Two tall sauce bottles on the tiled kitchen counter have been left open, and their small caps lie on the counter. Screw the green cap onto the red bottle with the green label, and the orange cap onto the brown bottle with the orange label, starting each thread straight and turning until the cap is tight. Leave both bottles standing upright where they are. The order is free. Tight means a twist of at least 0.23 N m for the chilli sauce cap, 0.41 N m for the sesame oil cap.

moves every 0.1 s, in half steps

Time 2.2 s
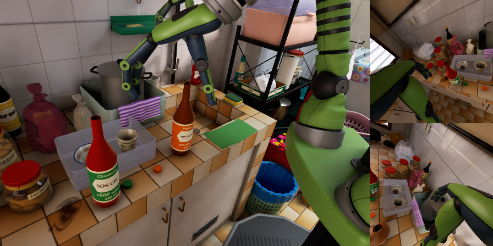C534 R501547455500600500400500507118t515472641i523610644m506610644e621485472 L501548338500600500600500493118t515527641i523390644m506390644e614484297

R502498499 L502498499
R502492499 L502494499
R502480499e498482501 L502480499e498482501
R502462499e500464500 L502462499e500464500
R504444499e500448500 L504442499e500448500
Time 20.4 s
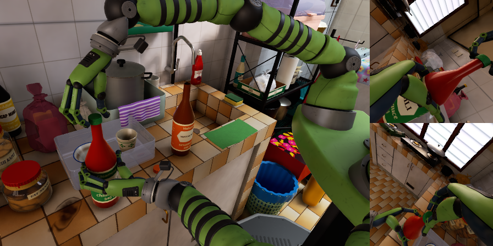C534 R454579364499600501441500419043t515512647i523570644m506570644e550523435 L454618367434500575575500566083t515509645i523412644m506411644e554579271

R501500504498444499500
hold
R505500505500486500500
hold
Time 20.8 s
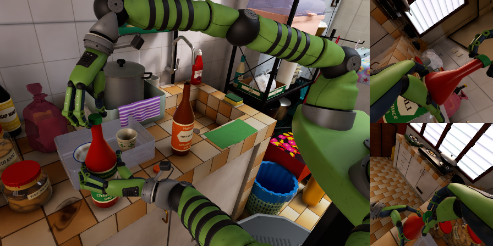C534 R454580364500600500459500409043t515512647i523570644m506570644e548533428 L454618367434500575575500566083t515510645i523412644m506411644e554579271

hold
hold
R504498501500502500500t500504500i500495500m500495500
R502496501500506500500
R502496501500508500500t500504500i500495500m500495500
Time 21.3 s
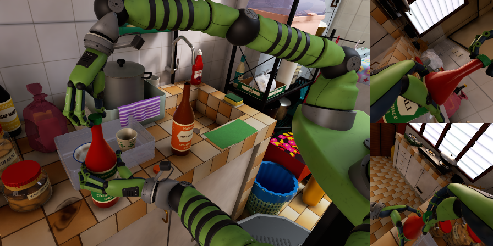C534 R454580364500600500457500410036t515514647i523565644m506565644e548532429 L454618367434500575575500566083t515510645i523412644m506411644e554579271

R503496503500510500500t500499500i500495500m500495500
R505498503500510500500t500499500i500495500m500495500
R505498503500516500500i500500499m500495500
R504496501500538500500m500495500
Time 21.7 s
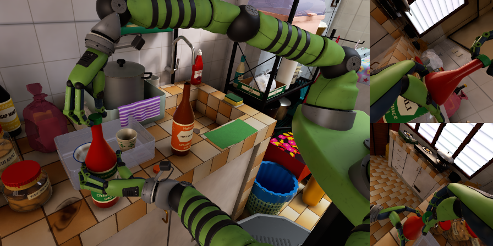C534 R454579364500600500451500413033t514513646i523563644m506560644e548530431 L454618367434500575575500566083t515510645i523412644m506411644e554579271

R505498503500566500500t501504500i500496499m500499499
R507500502500586500500t501512501i499491498m500497498
R509500504500596500500t501519501i499487497m500495497
R507500502500598500500t501519501i498487496m500493497
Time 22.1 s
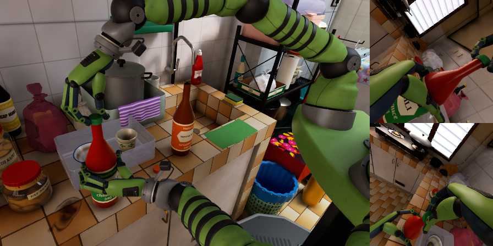C534 R455579364501600500416501445029t514517647i524561644m506560644e552517434 L454618367434500575575500566083t515510645i523412644m506411644e554579271

R506502500501600502500t502519501i498486496m500492497
R504502501501604502500
R504500501502610501500i498486495
R504500501502612501500
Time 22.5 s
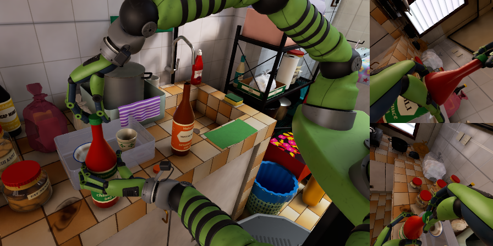C534 R455579364501600499400501503028t514518647i524561644m506560644e559508420 L454618367434500575575500566083t515510645i523412644m506411644e554579271

R504500499502602501500
R504500499502590501500
R504500499502578501500
R506500500502556501500
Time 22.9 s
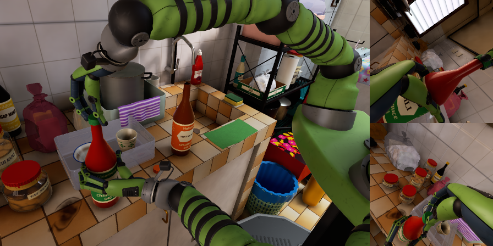C534 R455579364500600499415500552028t513517647i524560644m506560644e560518403 L454618367434500575575500566083t515510645i523412644m506411644e554579271

R506500500t504518500
hold
hold
hold
